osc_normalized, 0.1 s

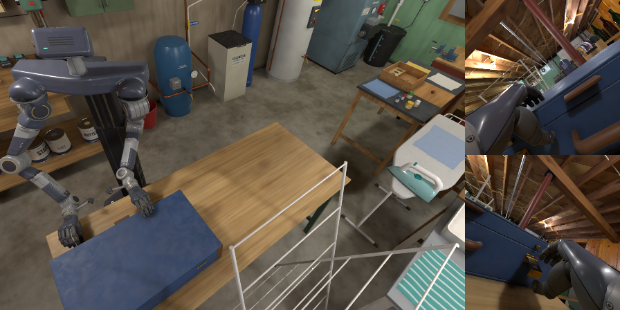R 515 -73 67, 79 38 -48, 51 3 86, 45, tips 15 17 124, 21 77 126, 4 77 125, -12 77 121, -27 79 109. L 425 213 120, 64 38 -66, -57 -34 -75, 68, tips 15 -6 125, 22 -89 125, 4 -89 125, -12 -89 122, -27 -90 109. Base. Camera 1073 465 1235, -66 15 -73, 13 99 9

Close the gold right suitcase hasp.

[0.007, 0.002, -0.018, 0.042, 0.019, 0.002, 0.06, 0.000, 0.000, 0.000, 0.000, 0.000, 0.000, 0.000, 0.000, 0.000, 0.000, 0.000, 0.000, 0.000, 0.000, 0.000, 0.000, 0.000, 0.000, 0.000, 0.000, 0.000, -0.39, 0.000, 0.000, 0.000, 0.000, 0.000, 0.000, 0.000, 0.000, 0.000, 0.000, 0.000, 0.000, 0.000, 0.000, 0.000, 0.000, 0.000, 0.000]
